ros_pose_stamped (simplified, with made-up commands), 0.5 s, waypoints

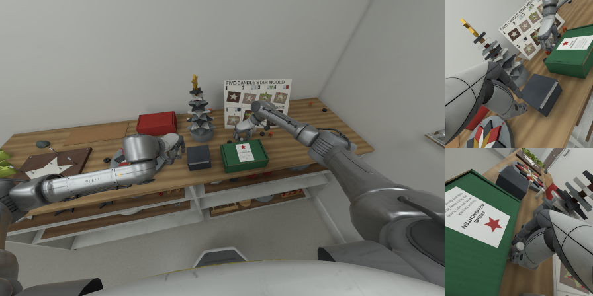R 712 -184 50, 0 0 -100, 8 100 0, 14, tips 15 32 134, 25 62 136, 7 62 135, -11 56 131. L 552 130 176, 13 -6 -99, -89 43 -14, 5, tips 16 -36 134, 17 -66 136, 7 -47 81, -11 -43 71. Base. Head -6 50. Camera 133 -8 697, 64 -7 -77, -11 -99 0
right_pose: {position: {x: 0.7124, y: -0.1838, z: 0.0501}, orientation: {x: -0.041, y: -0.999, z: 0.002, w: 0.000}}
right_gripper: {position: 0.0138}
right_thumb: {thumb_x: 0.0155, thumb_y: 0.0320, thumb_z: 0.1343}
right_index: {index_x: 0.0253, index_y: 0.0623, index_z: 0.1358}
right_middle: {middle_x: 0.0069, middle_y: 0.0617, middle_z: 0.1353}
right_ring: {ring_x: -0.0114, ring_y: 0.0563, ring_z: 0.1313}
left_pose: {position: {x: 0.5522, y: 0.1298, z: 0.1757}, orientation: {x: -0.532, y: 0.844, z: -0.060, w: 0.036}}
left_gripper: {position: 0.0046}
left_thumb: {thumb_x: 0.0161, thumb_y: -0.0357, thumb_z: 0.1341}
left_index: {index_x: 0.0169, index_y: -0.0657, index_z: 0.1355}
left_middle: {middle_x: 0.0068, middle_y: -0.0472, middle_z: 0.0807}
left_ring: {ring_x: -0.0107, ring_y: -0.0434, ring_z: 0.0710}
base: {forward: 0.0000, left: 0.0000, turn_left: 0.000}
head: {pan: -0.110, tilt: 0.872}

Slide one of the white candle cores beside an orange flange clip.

right_pose: {position: {x: 0.7123, y: -0.1837, z: 0.0495}, orientation: {x: -0.041, y: -0.999, z: 0.002, w: 0.001}}
right_gripper: {position: 0.0284}
right_thumb: {thumb_x: 0.0142, thumb_y: 0.0243, thumb_z: 0.1344}
right_index: {index_x: 0.0255, index_y: 0.0719, index_z: 0.1361}
right_middle: {middle_x: 0.0067, middle_y: 0.0720, middle_z: 0.1354}
right_ring: {ring_x: -0.0114, ring_y: 0.0669, ring_z: 0.1313}
left_pose: {position: {x: 0.5521, y: 0.1300, z: 0.1758}, orientation: {x: -0.532, y: 0.844, z: -0.060, w: 0.036}}
left_gripper: {position: 0.0045}
left_thumb: {thumb_x: 0.0158, thumb_y: -0.0358, thumb_z: 0.1341}
left_index: {index_x: 0.0168, index_y: -0.0656, index_z: 0.1355}
left_middle: {middle_x: 0.0068, middle_y: -0.0473, middle_z: 0.0807}
left_ring: {ring_x: -0.0107, ring_y: -0.0434, ring_z: 0.0711}
base: {forward: 0.0000, left: -0.0001, turn_left: 0.000}
head: {pan: -0.111, tilt: 0.870}
